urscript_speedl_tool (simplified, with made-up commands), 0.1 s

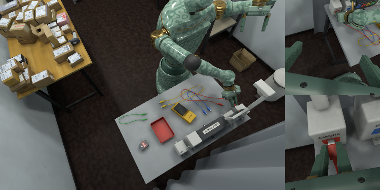R 512 1054 407, 34 71 -62, -88 0 -48, 16. L 576 740 754, -7 75 -66, -100 -3 6, 110. Base. Camera 1104, -10 90 43, 99 11 0

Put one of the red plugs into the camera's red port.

right: speedl(in_tool([-0.031, -0.001, -0.071, 0.01, 0.28, 0.02]), a=5)
right: rq_move(239)
left: speedl(in_tool([0.000, 0.000, 0.000, 0.00, 0.00, 0.00]), a=5)
left: rq_move(0)
set_base([0.000, 0.000, 0.00])
